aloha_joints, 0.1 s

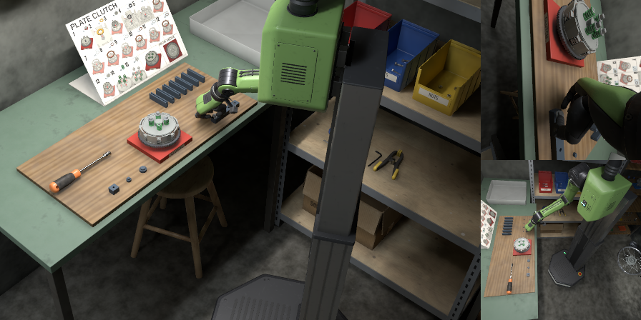R joints -18 24 99 -56 -11, 334 -366 889, -17 -50 -85, 94 18 -30, 7, tips 17 31 107, 18 63 108, 7 44 74, -10 40 66. Torso joints 931. Base. Camera -66 1304 2317, 13 -71 -69, -98 -21 4
[-0.321, 0.411, 1.726, -0.986, -0.197, 0.08, 0.017, 0.031, 0.107, 0.018, 0.063, 0.108, 0.007, 0.044, 0.074, -0.010, 0.040, 0.066, 0.931, 0.000, 0.000, 0.000]

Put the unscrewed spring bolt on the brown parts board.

[-0.320, 0.410, 1.724, -0.984, -0.197, 0.03, 0.017, 0.036, 0.106, 0.018, 0.058, 0.108, 0.006, 0.044, 0.075, -0.010, 0.040, 0.066, 0.931, 0.000, 0.000, 0.000]
